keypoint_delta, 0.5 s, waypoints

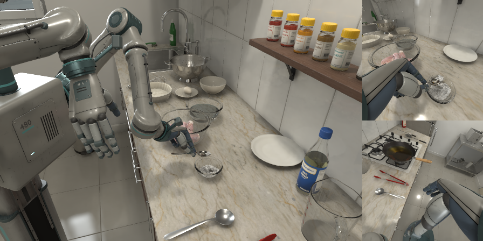R -149 318 476, 25 92 29, 11 27 -96, 93, tips 15 -10 122, 21 103 119, 4 105 123, -13 105 119, -28 101 98. L 38 550 689, 55 81 -19, -22 -8 -97, 0, tips 16 -41 123, 17 -57 121, 7 -34 71, -8 -29 64, -17 -31 57. Camera 1545, 0 52 85, 100 0 0

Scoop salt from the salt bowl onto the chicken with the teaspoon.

R499500501 L490441559472522527464522528t501489496i501507498m500501499r500500499l501500501
